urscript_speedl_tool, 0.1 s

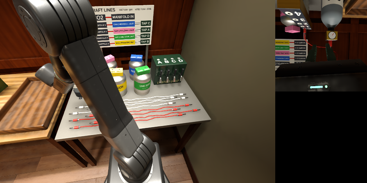R -401 393 603, -14 41 90, -97 10 -20, 26. Base. Head -2 45. Camera 697, 0 71 71, 100 0 0

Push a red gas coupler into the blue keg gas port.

speedl(in_tool([0.116, -0.169, -0.068, -0.10, 0.43, -0.55]), a=5)
rq_move(207)
set_base([0.000, 0.000, 0.00])
set_head([0.00, 0.00])
